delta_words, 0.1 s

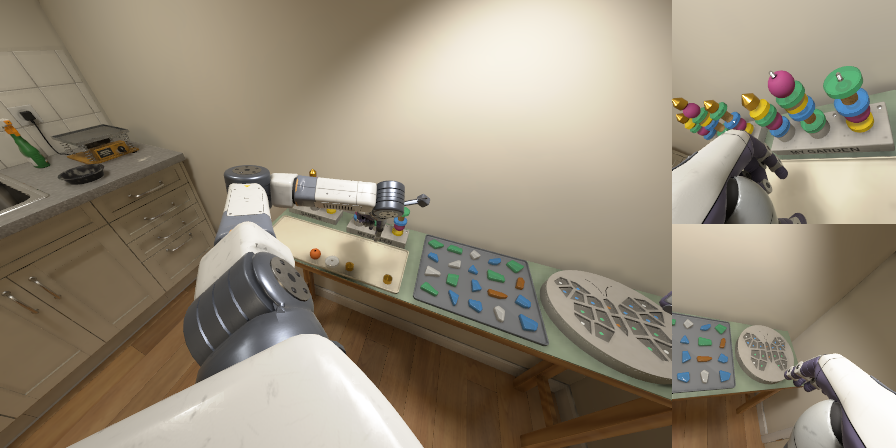R 365 186 138, 0 100 0, 89 0 46, 96, tips 15 -12 123, 21 106 124, 4 106 125, -13 107 122, -28 104 102. L 121 483 541, 0 100 1, 16 0 -99, 25, tips 15 -19 124, 15 -74 125, 6 -43 74, -10 -40 66, -21 -39 60. Base. Head 63 40. Camera 610, 0 64 77, 100 0 0

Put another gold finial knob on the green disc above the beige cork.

R right 0 L right 20 down 29 near 49 ccw 8 close 1t500500500i500500500m500500500r500500500l500500500 B500500500 E500500
